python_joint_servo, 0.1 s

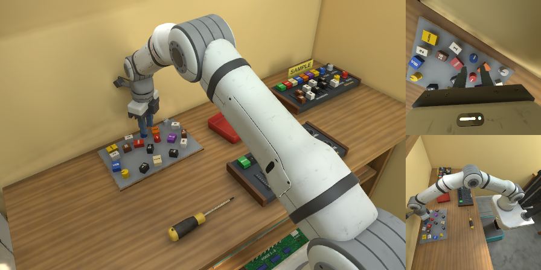R joints -1 60 64 4 52 -36, 771 24 906, 7 6 -100, 56 -83 0, 30. Torso joints 567. Base. Camera 3 267 1541, 65 -38 -66, -55 -83 -6
arm.servo_j([-0.016, 1.050, 1.111, 0.071, 0.905, -0.626])
arm.gripper.move(0.030)
torso.move(0.567)
base.move(0.000, 0.000, 0.000)

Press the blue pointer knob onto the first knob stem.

arm.servo_j([-0.029, 1.096, 1.025, 0.066, 0.927, -0.555])
base.move(0.000, 0.000, 0.001)
